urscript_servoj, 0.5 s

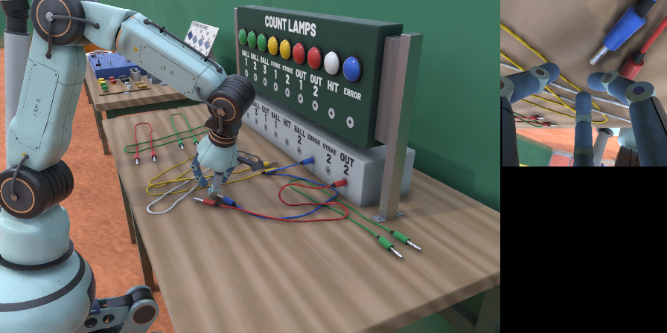R joints 35 4 106 25 80 116, 353 -123 32, -9 42 -90, -95 -31 -5, 27, tips 0 -36 147, 11 7 147, -13 8 147. Torso joints 18. Base. Camera 113 -923 473, 35 83 -43, 91 -41 -3
servoj([0.6078, 0.0705, 1.8524, 0.4424, 1.3880, 2.0312])
rq_move(207)
set_thumb([0.000, -0.036, 0.147])
set_index([0.011, 0.007, 0.147])
set_middle([-0.013, 0.008, 0.147])
set_torso([0.018])
set_base([0.000, 0.000, 0.0000])

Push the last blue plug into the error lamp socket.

servoj([0.5712, 0.0572, 1.9110, 0.4537, 1.3313, 2.0429])
rq_move(206)
set_middle([-0.013, 0.007, 0.147])
set_base([0.000, 0.000, 0.0003])
